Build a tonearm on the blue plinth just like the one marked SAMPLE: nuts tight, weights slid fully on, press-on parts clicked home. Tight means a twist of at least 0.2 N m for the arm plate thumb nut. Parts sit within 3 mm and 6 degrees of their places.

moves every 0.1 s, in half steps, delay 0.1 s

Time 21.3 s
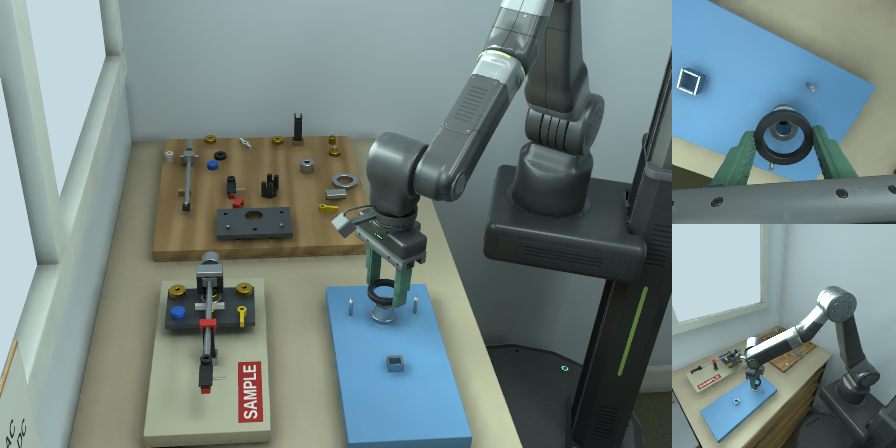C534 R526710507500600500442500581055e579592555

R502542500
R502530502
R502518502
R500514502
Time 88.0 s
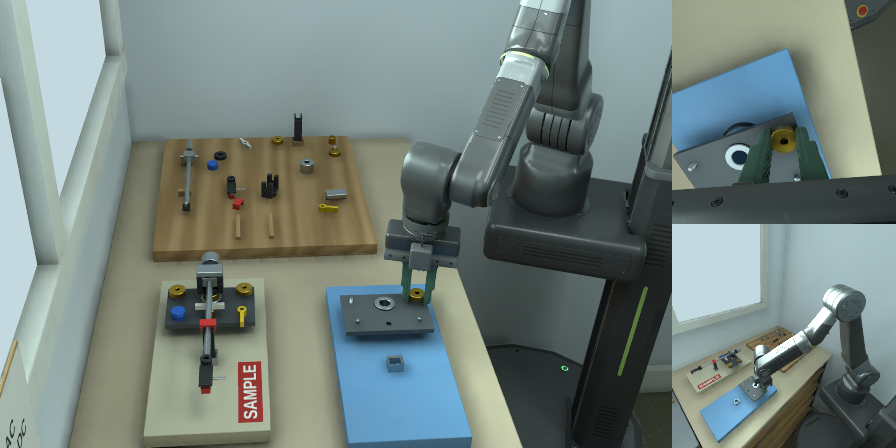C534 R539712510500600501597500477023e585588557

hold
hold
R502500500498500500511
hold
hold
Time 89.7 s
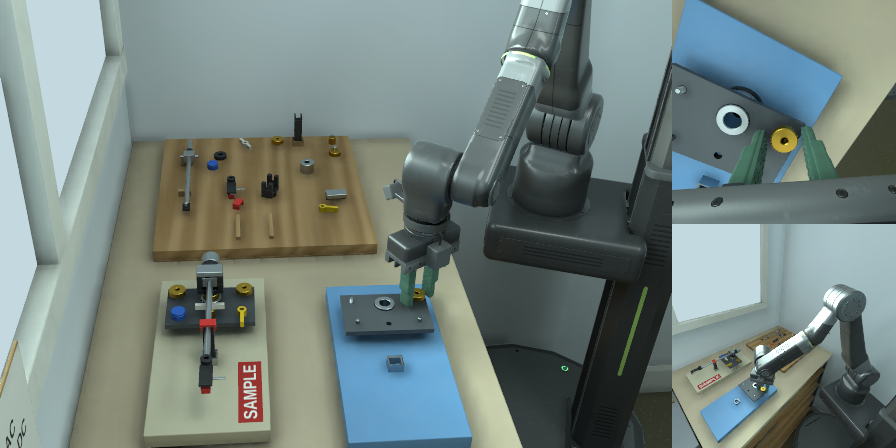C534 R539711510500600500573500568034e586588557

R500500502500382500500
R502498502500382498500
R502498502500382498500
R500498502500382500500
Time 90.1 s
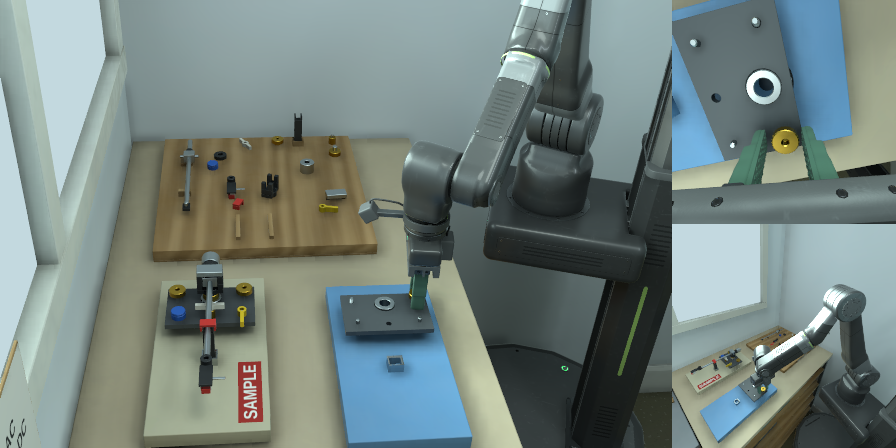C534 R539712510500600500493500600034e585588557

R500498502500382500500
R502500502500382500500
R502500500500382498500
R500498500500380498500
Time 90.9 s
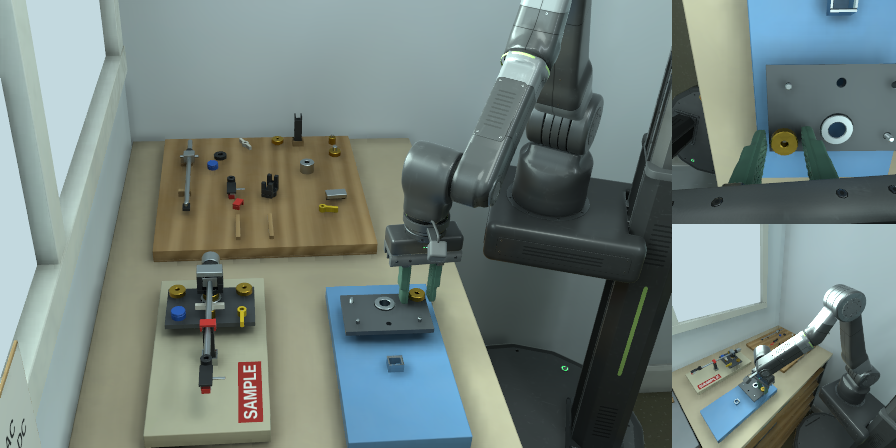C534 R539712510500600500404500472034e586588557

R500498502500382500500
R500498502500382500500
R500500502500382500500
R502500502500382498500
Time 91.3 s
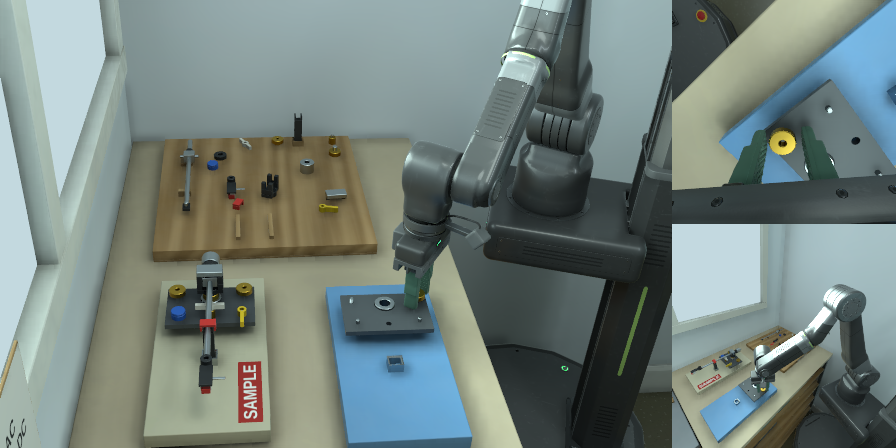C534 R539712510500600500461500408034e586588557

R502498502500382498500
R500498500498380500500
R500498502498380500500
R502500502500408500466
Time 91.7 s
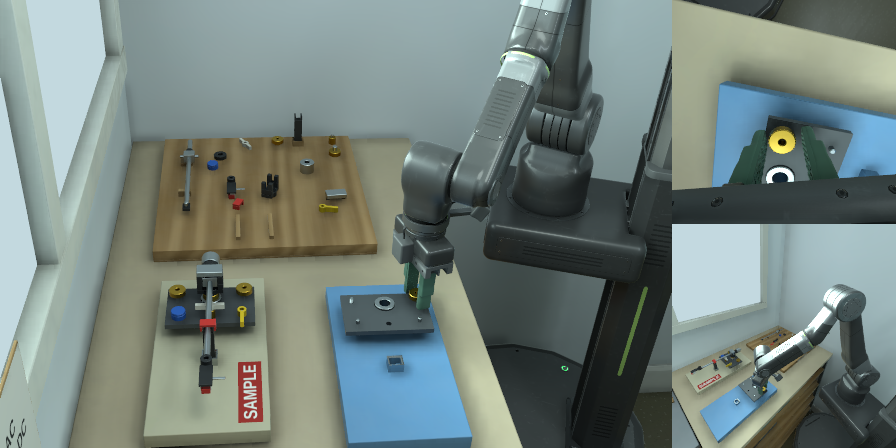C534 R539712510500600500548500412034e585588557

R502500502500456500500
hold
R500498502
hold
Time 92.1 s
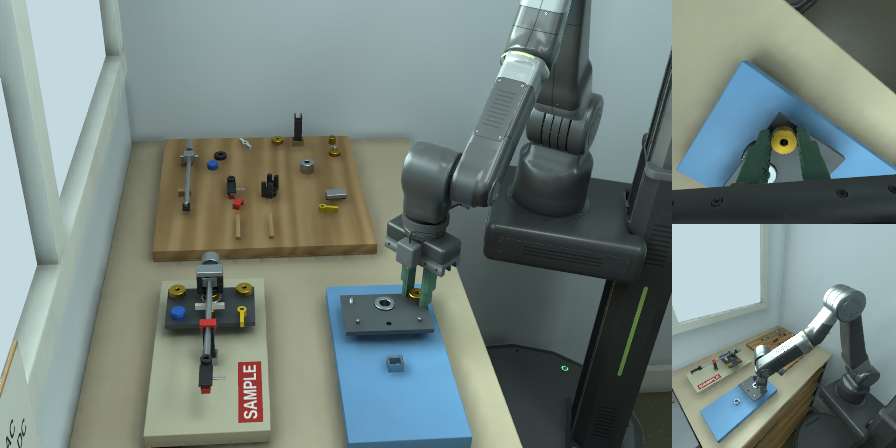C534 R539712510500600500572500431025e585588558

hold
R502498500500526500500
R502498500500574500500
R502498500500608500500
R502498500500618500500
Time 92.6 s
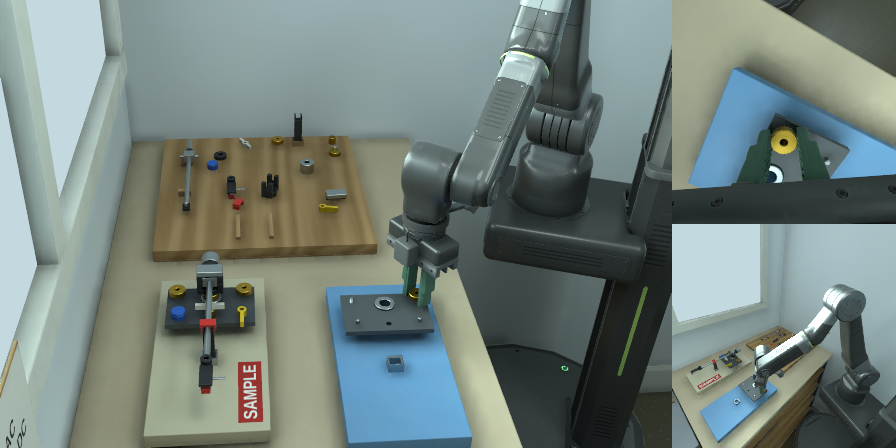C534 R539712510500600500553500415024e585588557

R502498500500620500500
R502498500500620502500
R502498498500620502500
R502498498500620500500
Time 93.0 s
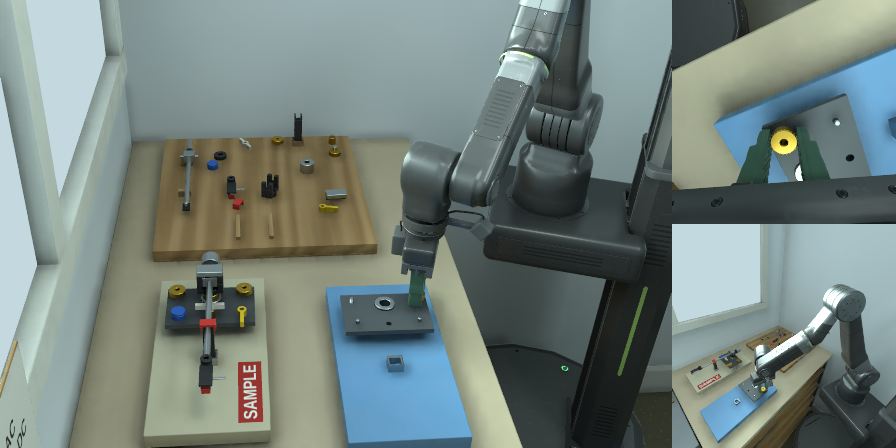C534 R539712511500600500468500405024e585588558

R502498498500620500500
R500498498500620500500
R500498498498620500500
R500498498498620502500
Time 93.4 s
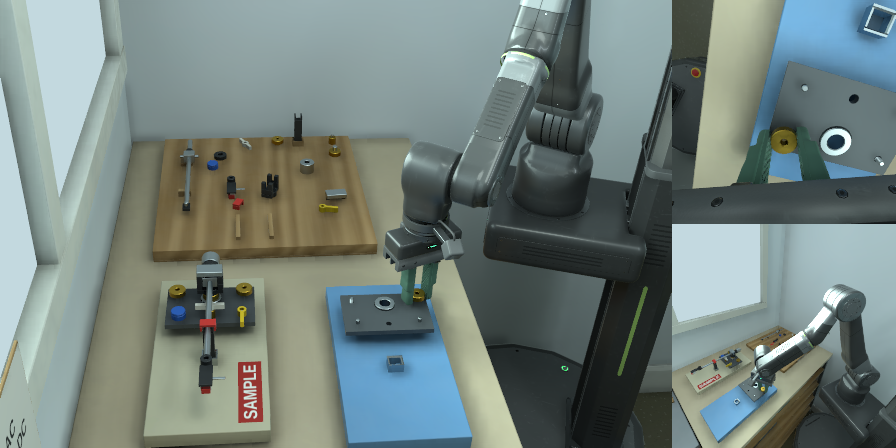C534 R539712511500600501406500466024e585588557

R500498498500620502500
R500498498500620502500
R500498498498620502500
R500498498498620502500
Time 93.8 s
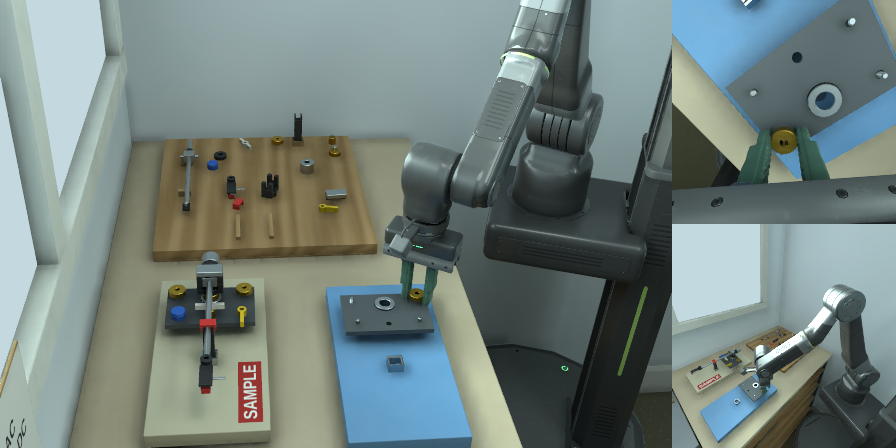C534 R539712511500600501414500552024e585588557

R500498498498620502500
R500498498500620502500
R500498498500620502500
R500498498500620500500
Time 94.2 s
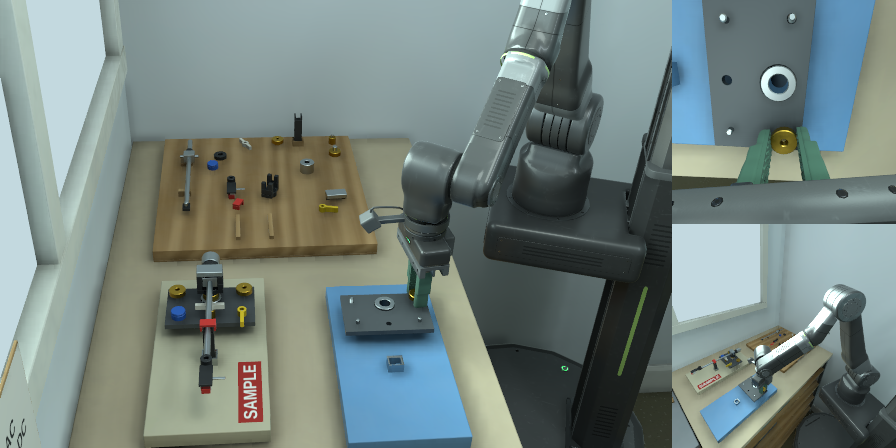C534 R539712511500600501498499600024e585588557

R500498498498620502500
R500498500500620502500
R500498500500618502500
R500498500498620502500
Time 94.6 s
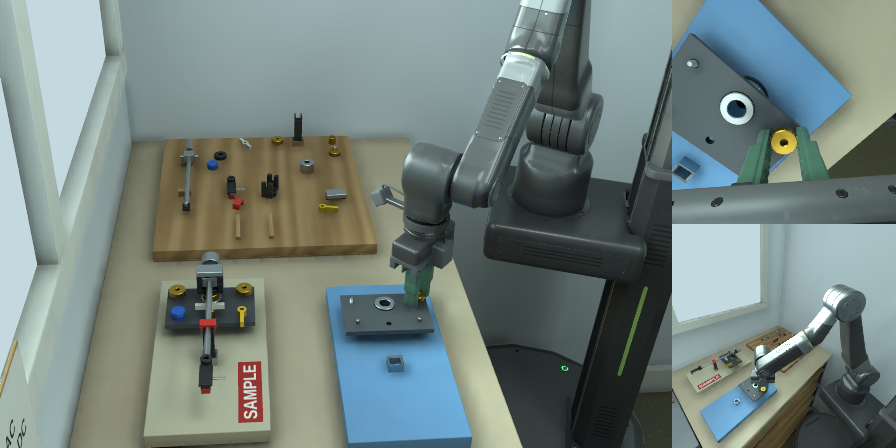C534 R539712510500600501569500572024e585588557

R500498500498620502500
R500498500498620502500
R500498500500592502500
R500498500500544500500
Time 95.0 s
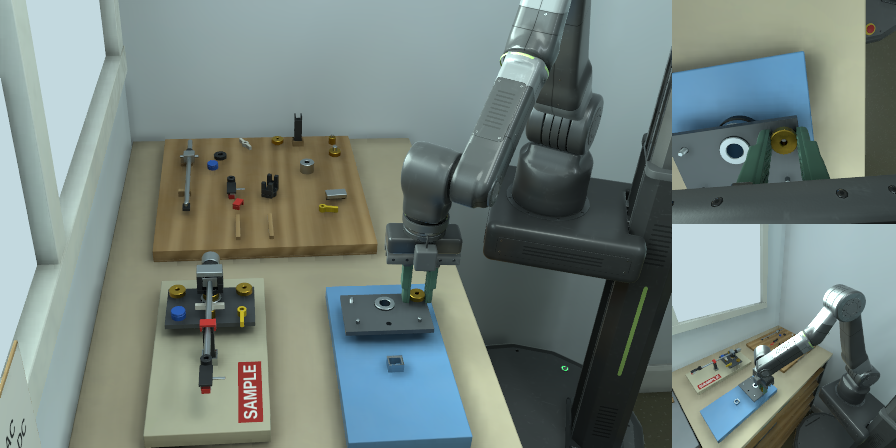C534 R539712510500600500598500483024e585588557

hold
hold
R500498500500500500510
hold
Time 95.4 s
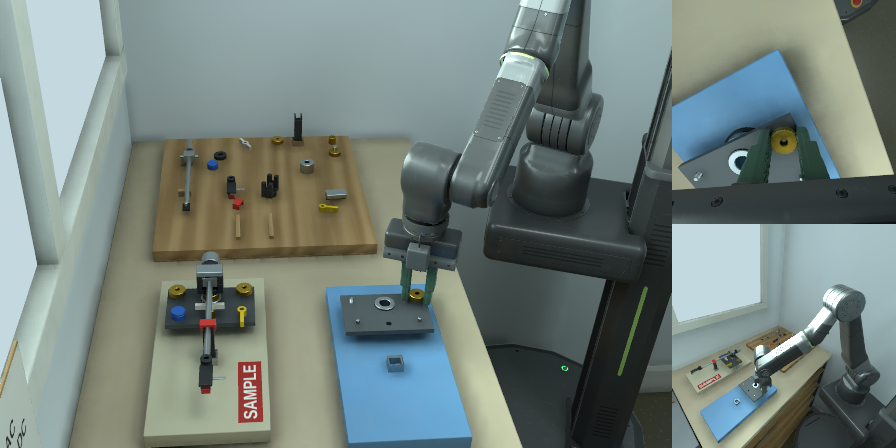C534 R539712510500600500596500472024e585588557

hold
R500498500498498502500
R502498502498490500500
R502498502500450500500
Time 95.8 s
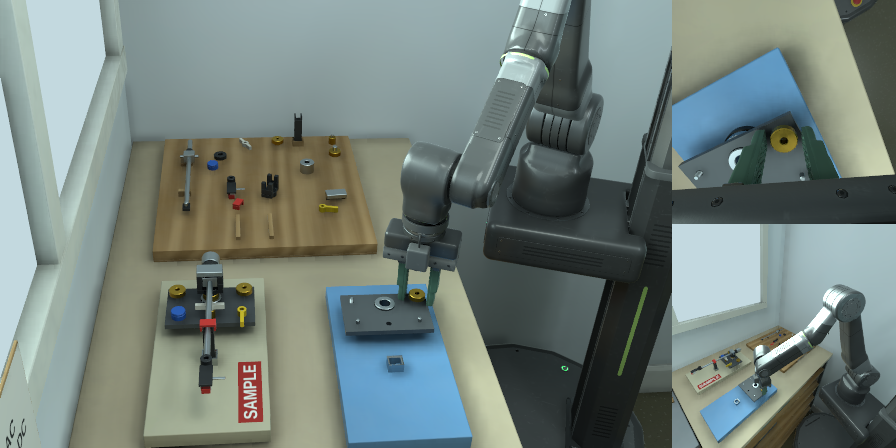C534 R539712510500600500596500472034e585588557

R500498502500406500500
R502500502500386500500
R502500502500382500500
R502498502500380500500
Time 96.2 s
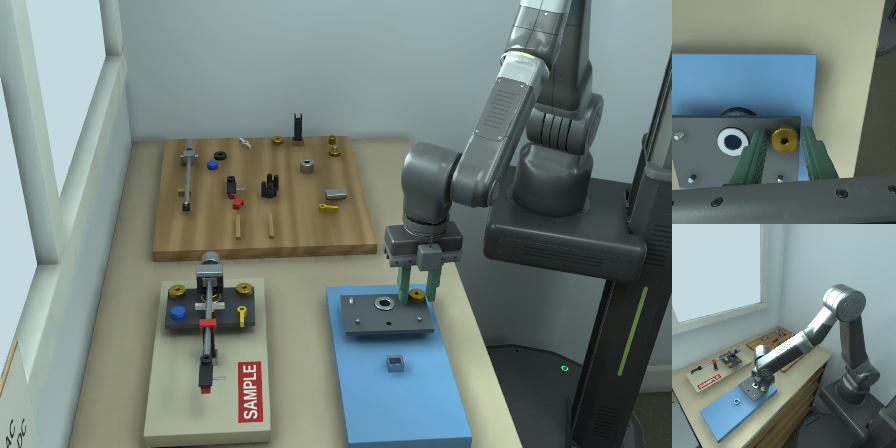C534 R539712510500600500596500530034e585588557

R500498502500382498500
R500500502500382498500
R500500500500382500500
R502498502500382500500
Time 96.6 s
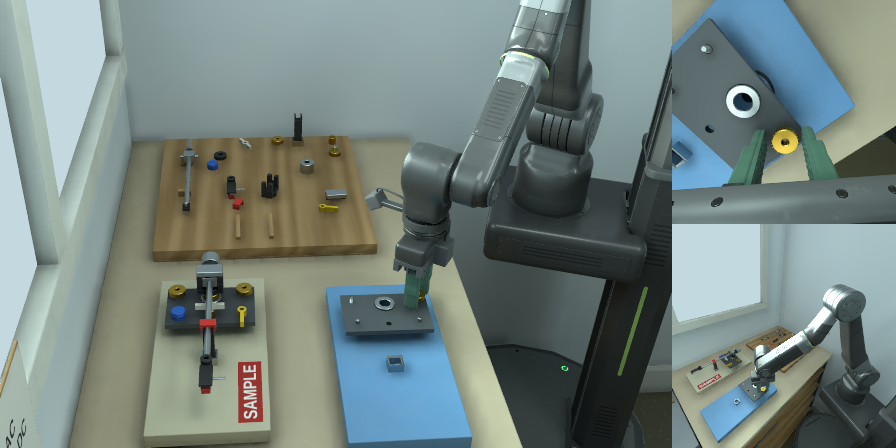C534 R539712510500600500537500593034e585588557

R502498502500382500500
R500498502500382500500
R500500502500380500500
R500500502500380498500
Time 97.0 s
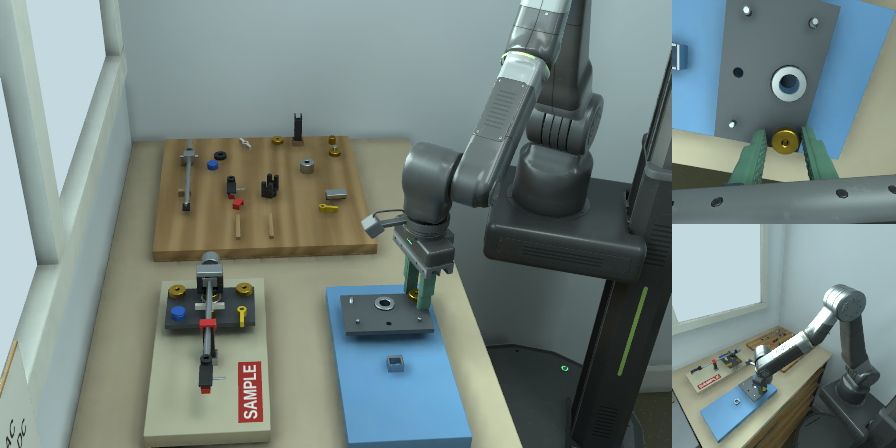C534 R539712510500600500451500587034e585588557

R502498502500382498500
R502498500500382500500
R502498500500382500500
R500500502500382500500
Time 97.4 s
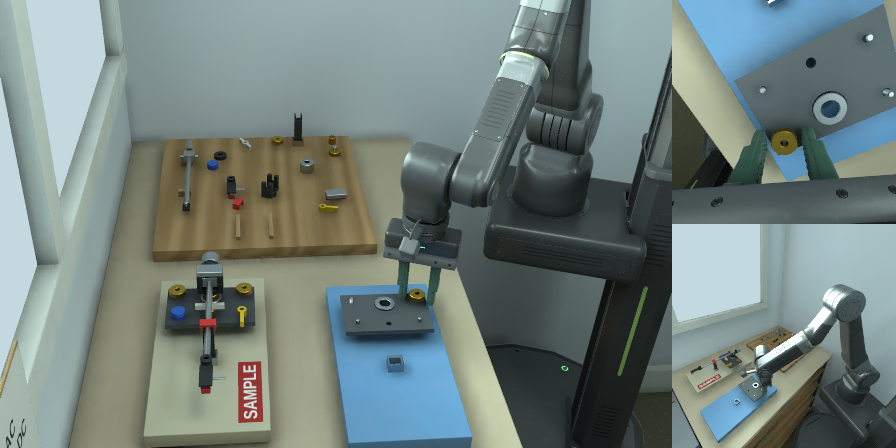C534 R539712510500600500401500516034e585588557

R500500502500382500500
R500498502500382500500
R502498502500382500500
R502498502500382500500
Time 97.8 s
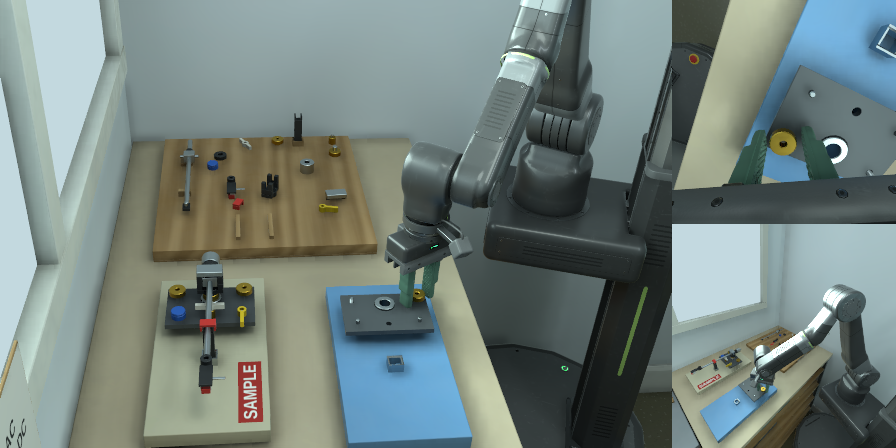C534 R539712510500600500433500426034e585588557

R500500502500380500500
R500500502500380498500
R500498502500382498500
R500498502498382500500
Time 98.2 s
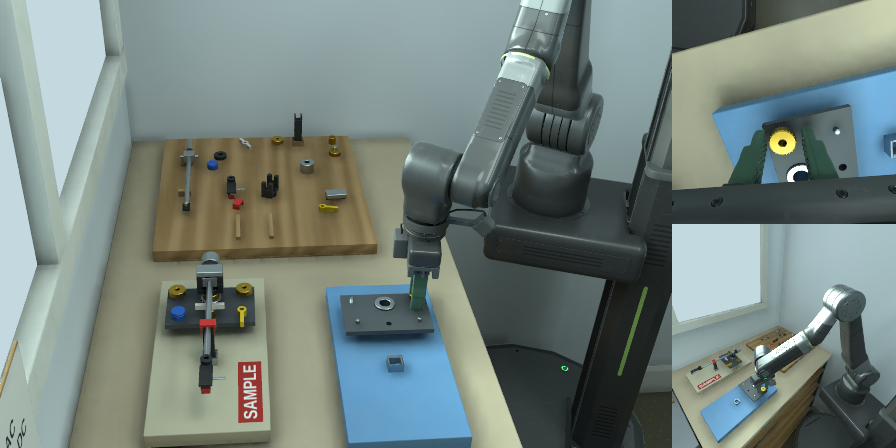C534 R539712510500600501506501400034e585588557

R502498502498390500466
R502500502500432500500
R502500500500476500500
hold
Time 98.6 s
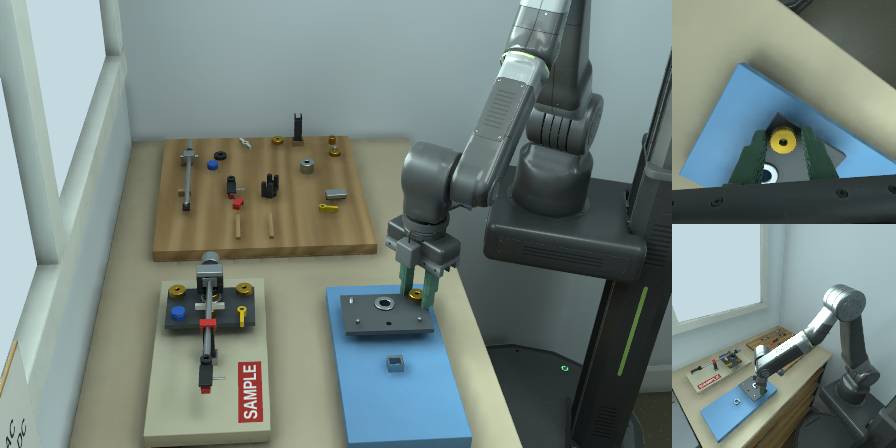C534 R539712510500600500571500430034e585588557

hold
hold
R502498500500508500500
R502498500500550500500
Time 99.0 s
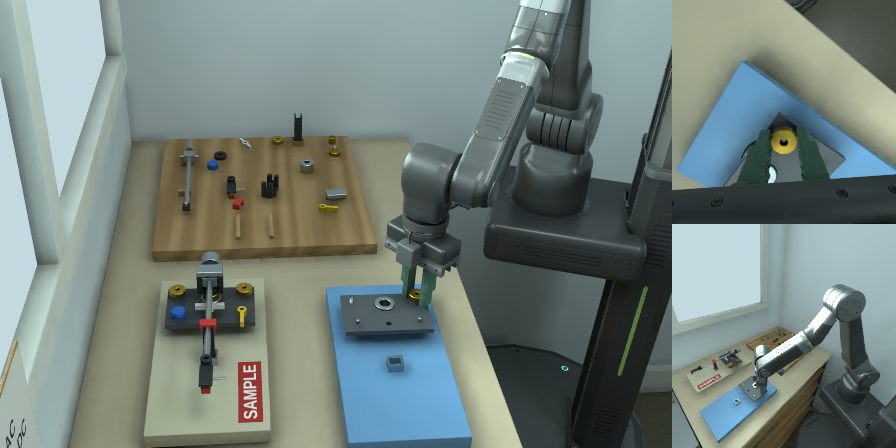C534 R539712510500600500571500429024e585588557

R502498500500594500500
R502498500500616500500
R502498500500620502500
R502498500500620502500
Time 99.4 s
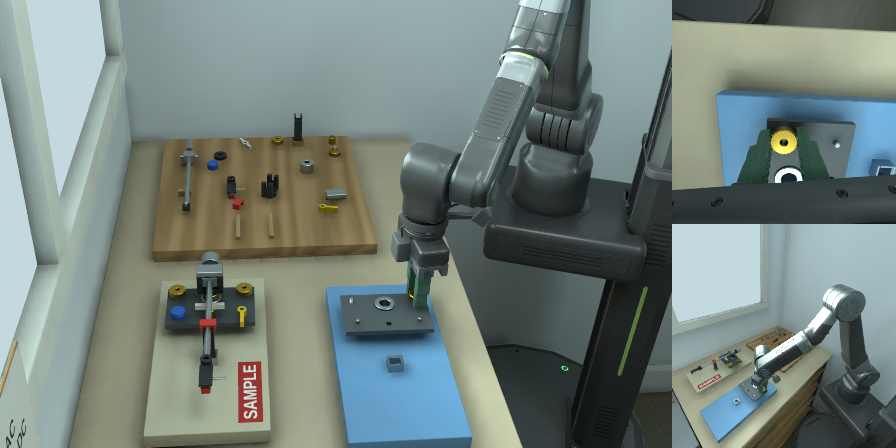C534 R539712510500600500512500401024e585588557

R502498498500620500500
R502498498498622500500
R502498498500622500500
R500498498500620500500
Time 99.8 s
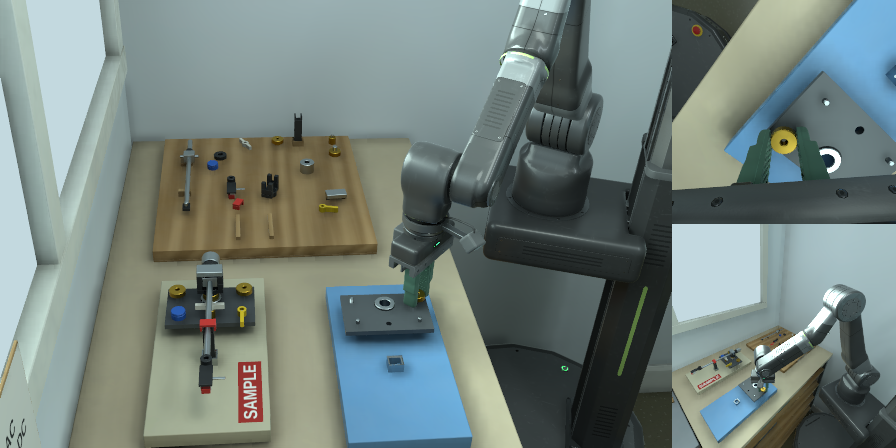C534 R539712511500600501423500437024e585588557

R500498498500620502500
R500498498498620502500
R500498498498620502500
R500498498498620502500
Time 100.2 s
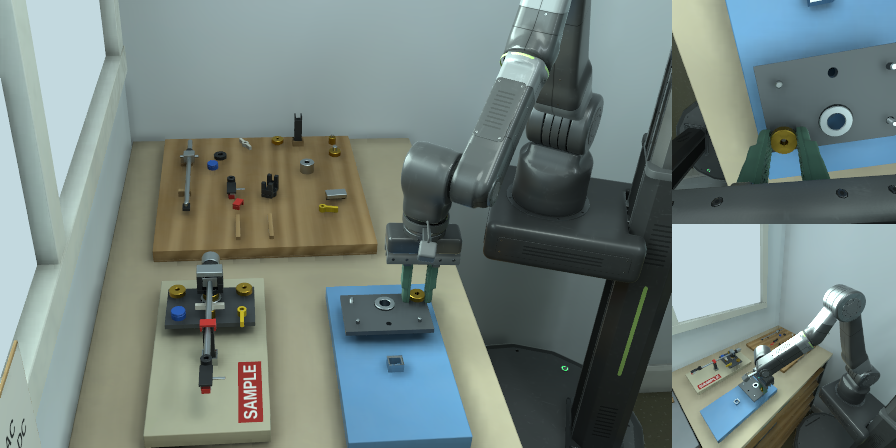C534 R539712511500600500400500509024e585588557

R500498498500622502500
R500498498500622502500
R500498498500620502500
R500498498498620502500
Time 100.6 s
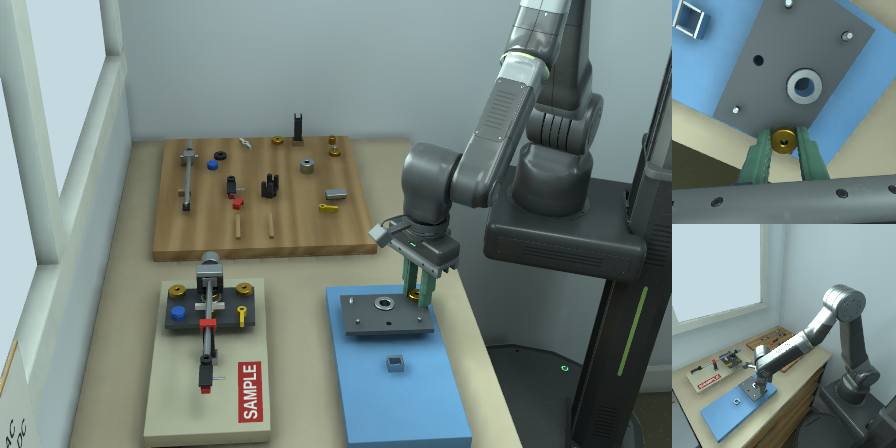C534 R539712511500600501445500583024e585588557

R500498498498620502500
R500498498500620500500
R500498498498620500500
R500498500498622502500
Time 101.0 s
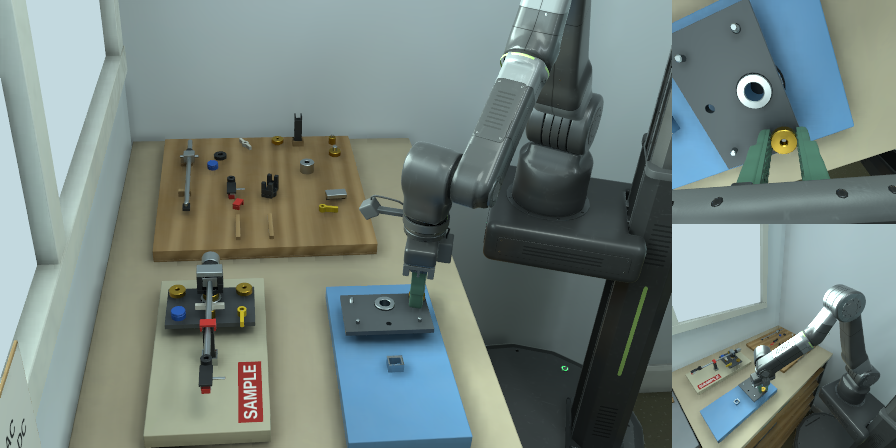C534 R539712510500600500540499592024e585588557

R500498500500622502500
R500498500500620502500
R500498500500618502500
R500498500498618502500
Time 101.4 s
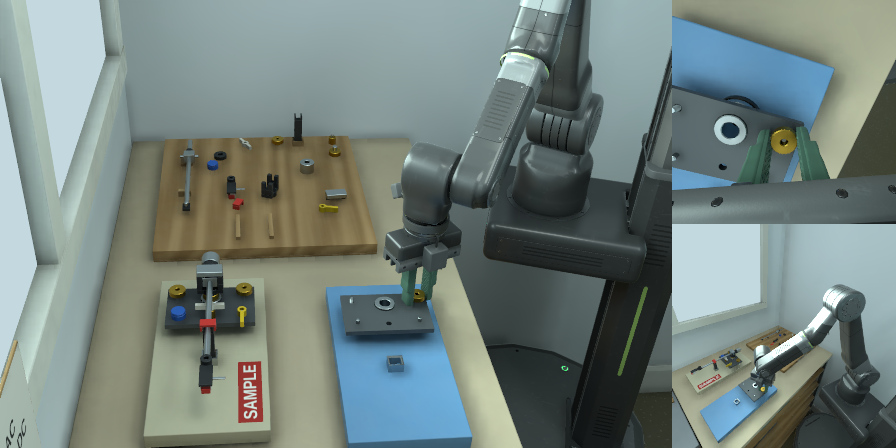C534 R539712510500600501597499525024e585588557

R500498500498612502500
R500498500500570502500
hold
R500498500500504500500
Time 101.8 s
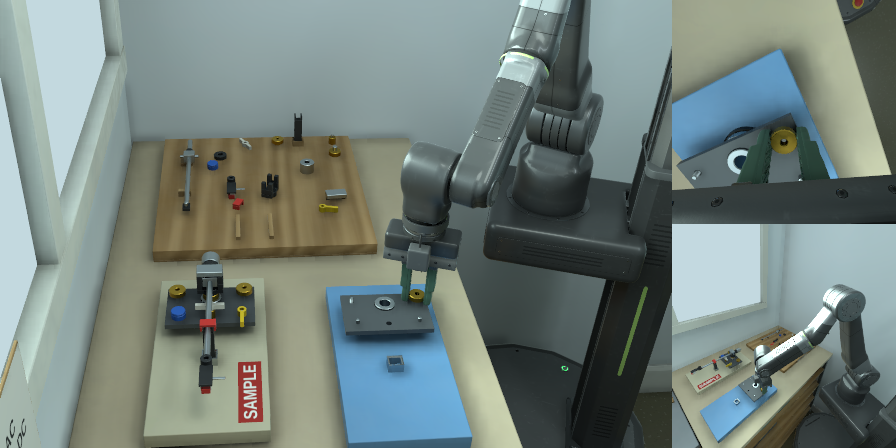C534 R539712510500600500596500473024e585588557

hold
hold
R500498500500500500510
hold
hold
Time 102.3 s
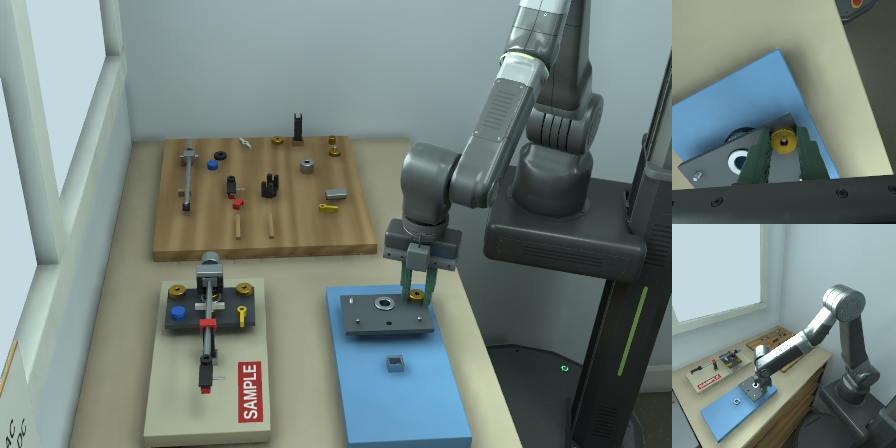C534 R539712510500600500596500472024e585588557

hold
R502500502500492500500
R502500502500456500500
R502498502500416500500
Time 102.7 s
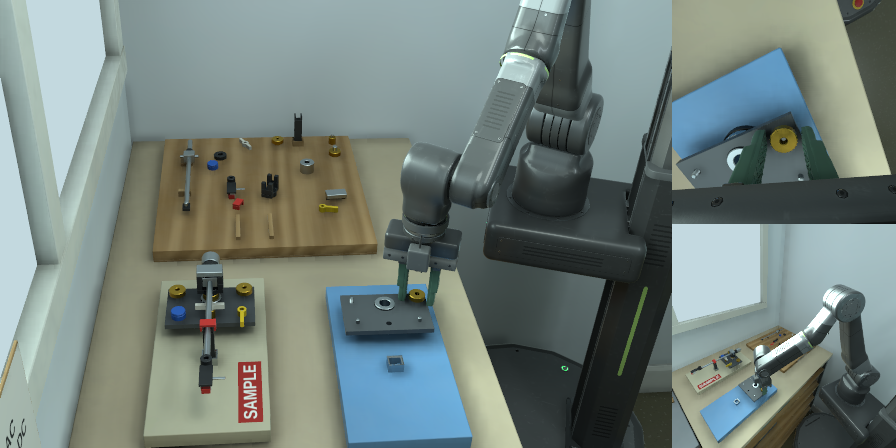C534 R539712510500600500598500479034e585588557

R502498502498396500500
R500498502498392500500
R500500502500392500500
R500500502500392500500
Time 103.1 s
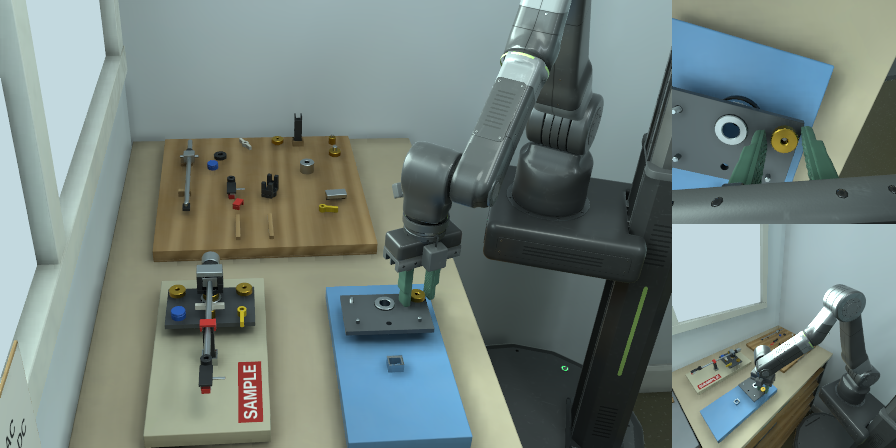C534 R539712510500600500585500553034e585588557

R502498502500392500500
R502498502500394500500
R502498502500394500500
R500500502500392500500
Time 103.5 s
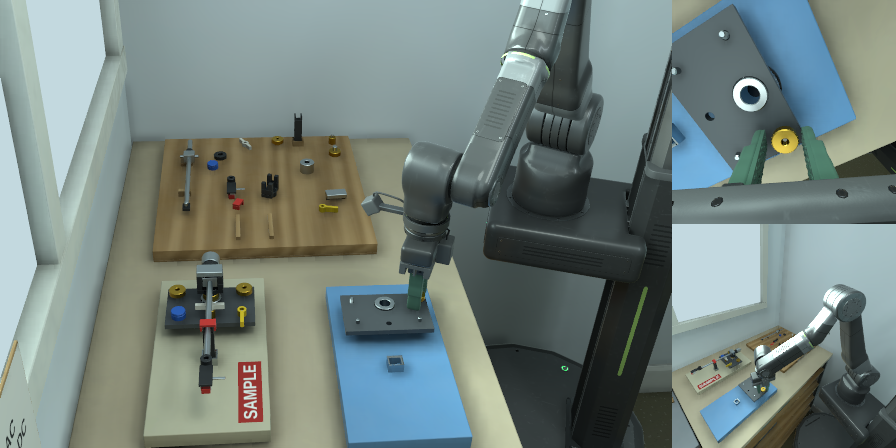C534 R539712510500600500521500598034e585588557

R500500502500392500500
R500498502500392498500
R502498500500392498500
R502500500500400500466
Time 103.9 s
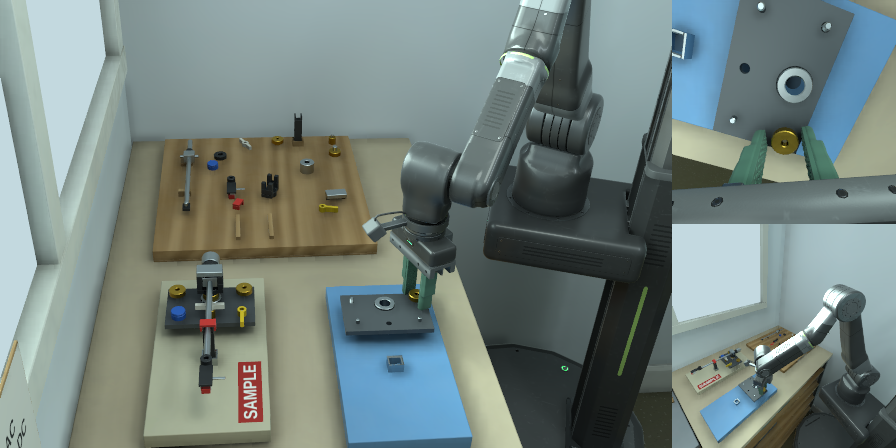C534 R539712510501600500443500582034e585588557

R500500502500438502500
R500498502500478500500
hold
R502498500500506500500
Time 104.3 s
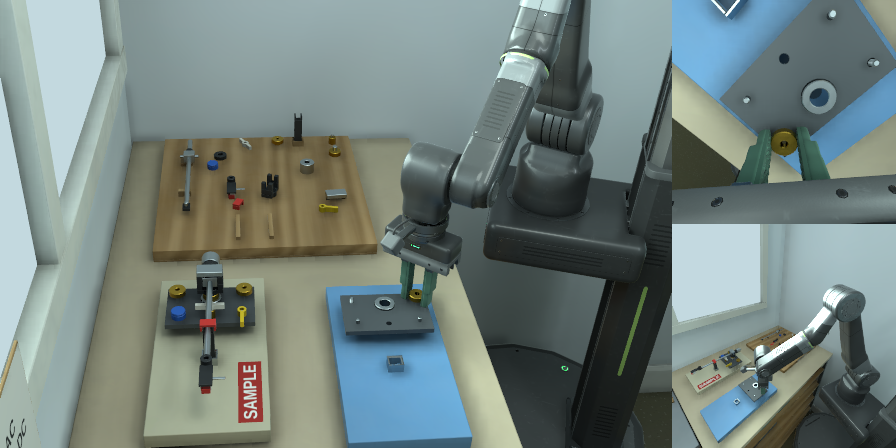C534 R539712510500600500417500555025e585588557

R502498500500536500500
R502498502500566500500
R502498502500582500500
R502498500500584500500
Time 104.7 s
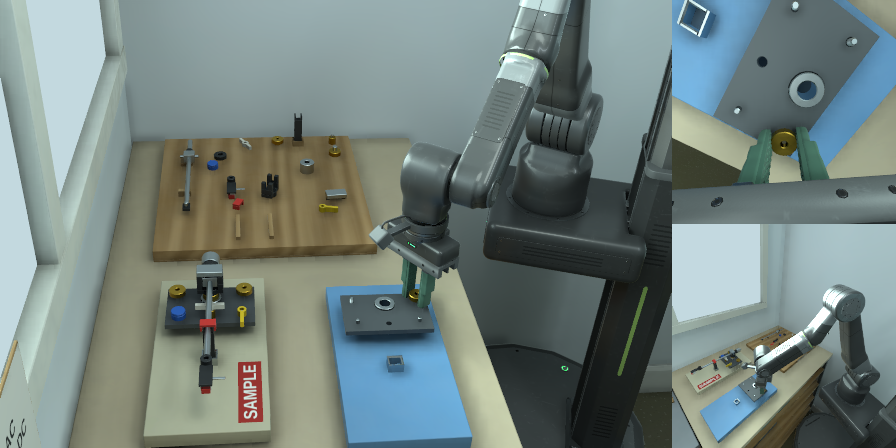C534 R539712510500600500439500579023e585588557

R502498500500586500500
R502498500500582502500
R502498500498552502500
R502498498498520500500
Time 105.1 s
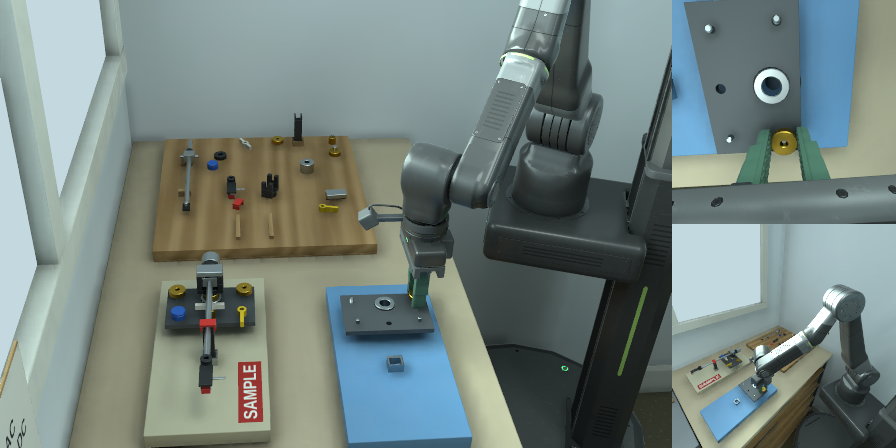C534 R539712511500600501492499600025e585588557

hold
hold
R500498498500544500500
R500498498500580502500
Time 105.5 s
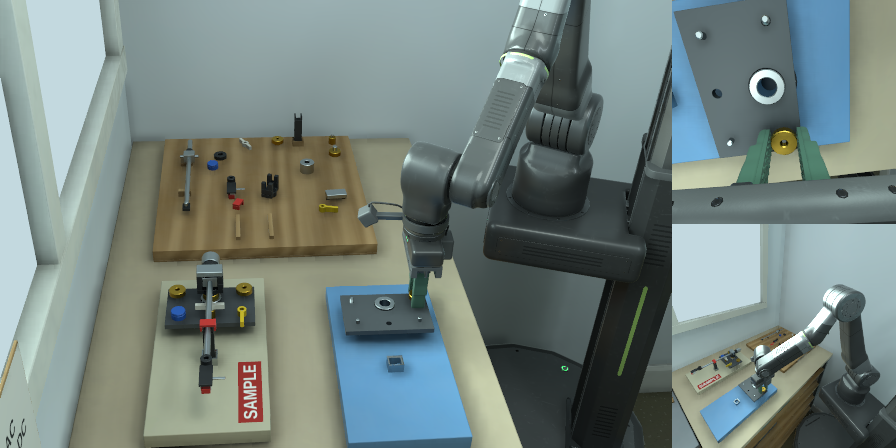C534 R539712510500600500499500600025e585588557

R502498498498560502500
R502498498498522500500
R500498498498504500500
hold
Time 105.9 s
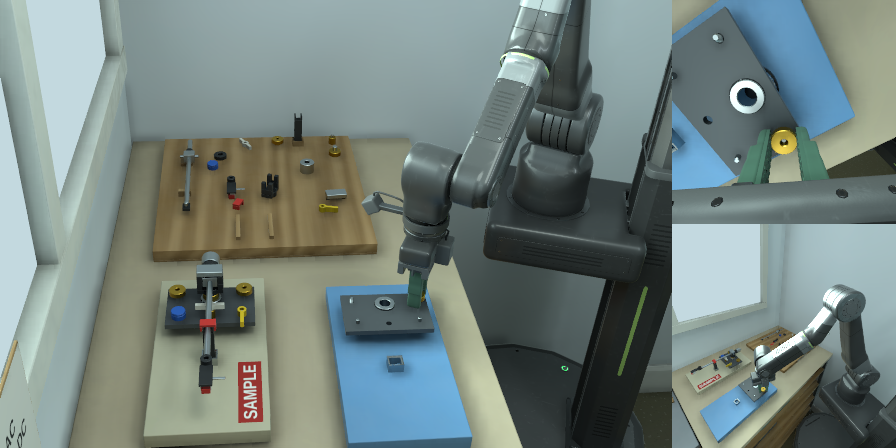C534 R539712510500600501534499594023e585588557

hold
R500498500500500500511
hold
hold
hold
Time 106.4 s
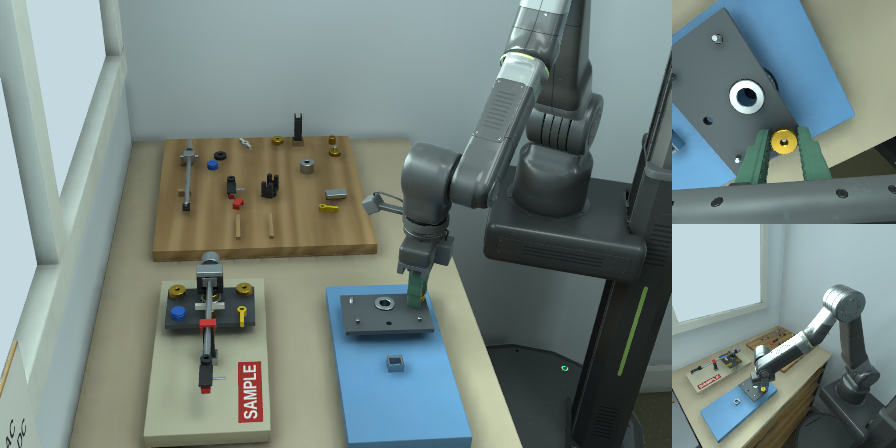C534 R539712510500600501535499594034e585588557

R500496502
R500478502
R498458508
R489446530498502500500
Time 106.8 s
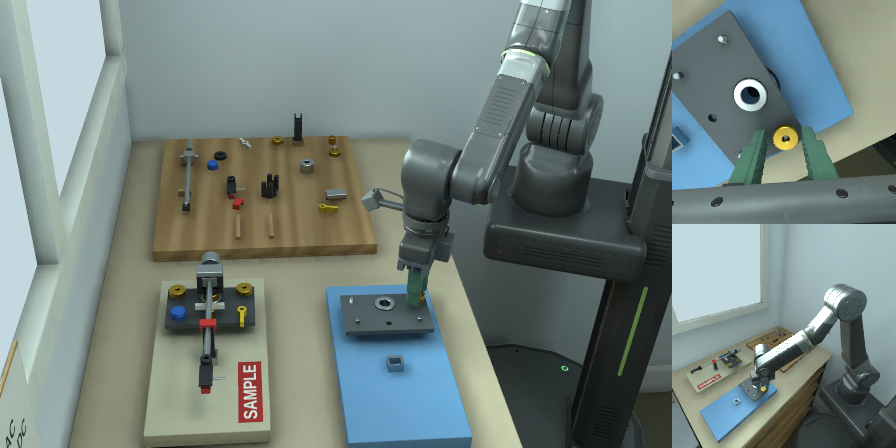C534 R539709510500600500535499594034e586587558

R475446558498504500500
R461462588500506500500
R453482607502508500500
R449492614502510500500
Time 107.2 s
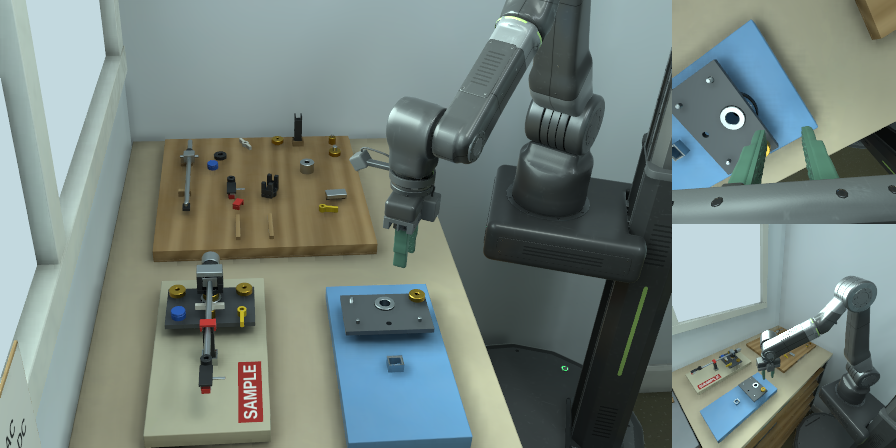C534 R531700528500600500539500592034e586581572

R449492616500510500500
R449492618500510500500
R449492618502510500500
R449492616502510500500
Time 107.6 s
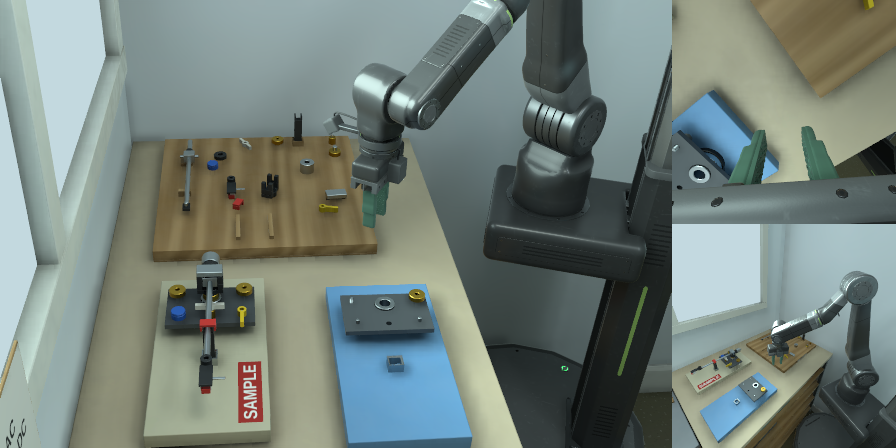C534 R522698550501600499545500589034e584579581

R447492616502510502500
R447492618502510502500
R449492618500510500500
R449492616500510500500
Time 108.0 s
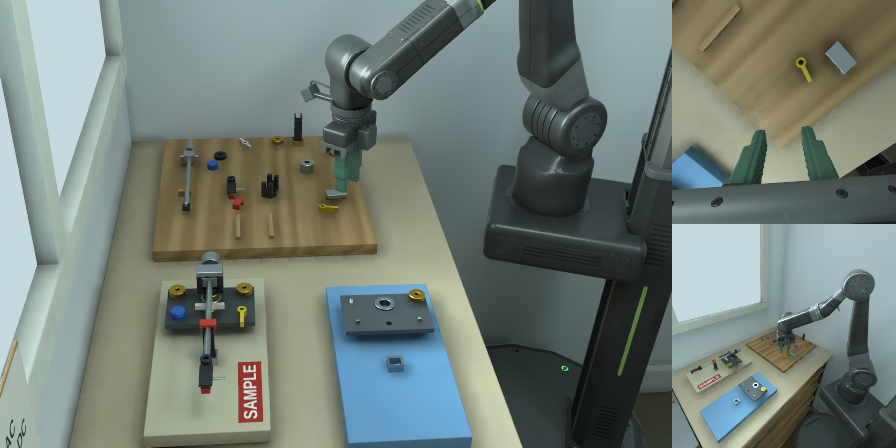C534 R510696575500600500552500586034e580578590

R449492616502510500500
R449492618502510500500
R447492618502510500500
R447492618502510500500
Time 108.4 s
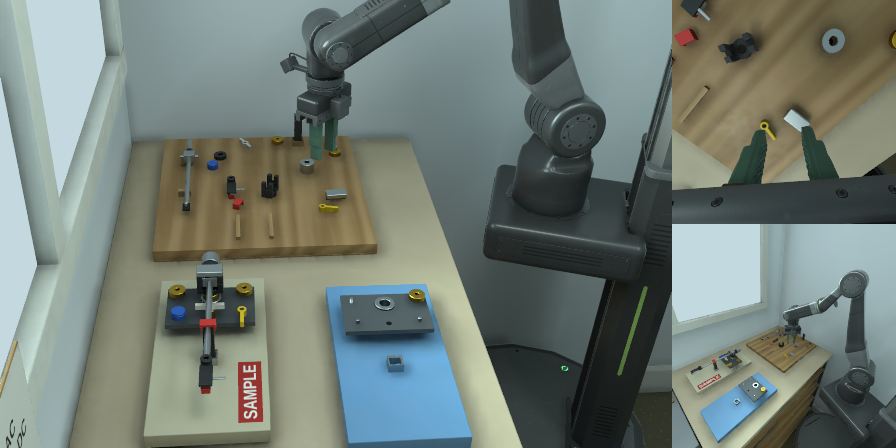C534 R499695600501600499558500582034e573579599

R449492616502510502500
R449492616502510500500
R449492616502510500500
R449494616502510500500
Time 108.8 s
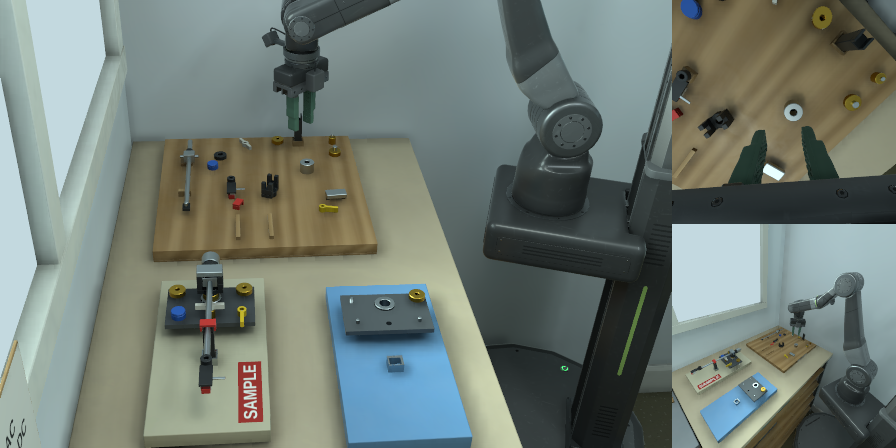C534 R488693625501600500564500577034e564583608

R452498612502510500500
R457520597500508500500
R467546577500506502500
R482578545502504502500
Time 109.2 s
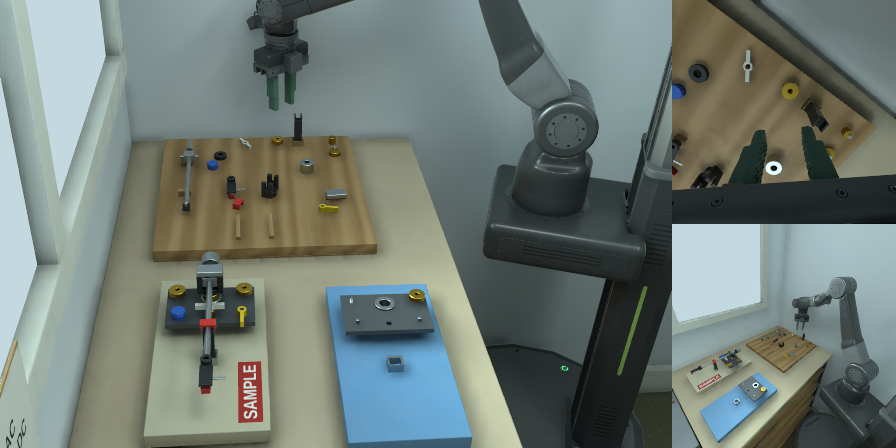C534 R477698650501600499569500572034e551592620

R492594517
R500580502
R502552498
R502524498
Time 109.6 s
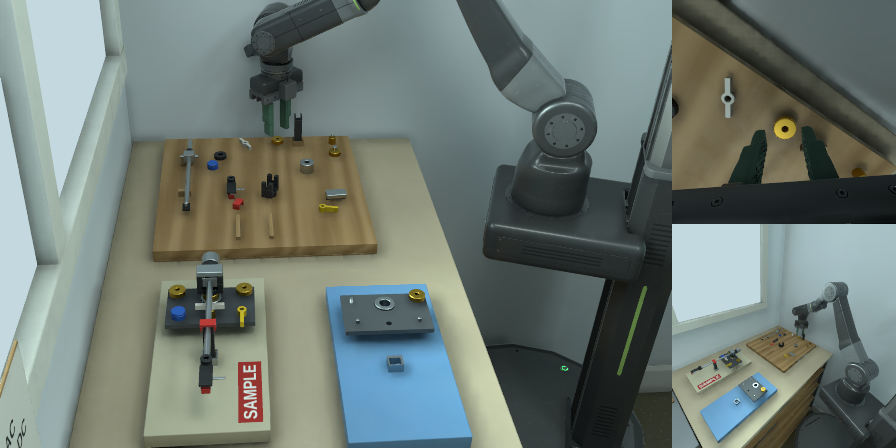C534 R476713652500600500570500572034e544598623

hold
hold
hold
R502508500
R504516501
